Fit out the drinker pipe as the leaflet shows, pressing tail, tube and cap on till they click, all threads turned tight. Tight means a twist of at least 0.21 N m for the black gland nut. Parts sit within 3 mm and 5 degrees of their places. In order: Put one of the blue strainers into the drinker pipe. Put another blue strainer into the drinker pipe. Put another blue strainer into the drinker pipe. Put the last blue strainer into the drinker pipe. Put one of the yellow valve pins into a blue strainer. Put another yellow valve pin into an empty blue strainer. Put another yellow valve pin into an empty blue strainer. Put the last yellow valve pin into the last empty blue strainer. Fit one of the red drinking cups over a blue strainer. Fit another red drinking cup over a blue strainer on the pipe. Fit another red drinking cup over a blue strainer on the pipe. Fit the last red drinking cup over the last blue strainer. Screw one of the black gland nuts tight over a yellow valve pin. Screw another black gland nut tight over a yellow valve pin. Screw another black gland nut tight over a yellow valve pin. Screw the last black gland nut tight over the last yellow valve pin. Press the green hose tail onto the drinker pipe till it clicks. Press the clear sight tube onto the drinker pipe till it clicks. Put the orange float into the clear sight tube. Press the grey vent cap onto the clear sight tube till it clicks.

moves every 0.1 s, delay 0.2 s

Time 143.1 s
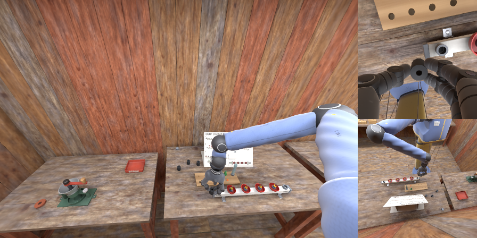C530 R552694364500600500599500488021t500478677i515521678m485522678e647560352

R546484507500466499500
R543485506500468499500
R534491505500473499500
R522499503500481499500
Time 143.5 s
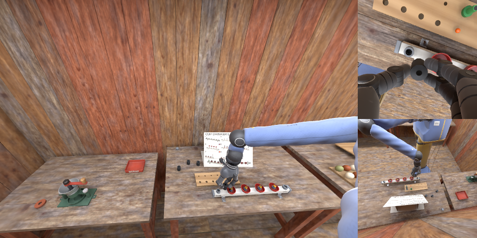C530 R572688367500600500591500540021t500478677i515521678m485522678e665558333

R511502502500489499500e506501491
Re502499497
hold
hold
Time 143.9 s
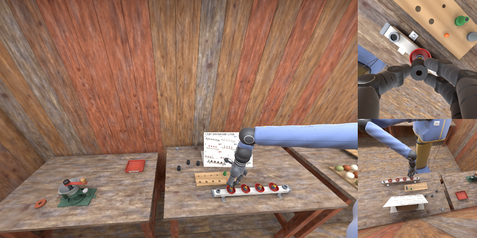C530 R583686370500600500575500566021t500478677i515521678m485522678e671558324

hold
R499499500500500499500t500509496i500493498m500492497
R498500502500500497500t500513495i500490497m500489496
R497503502
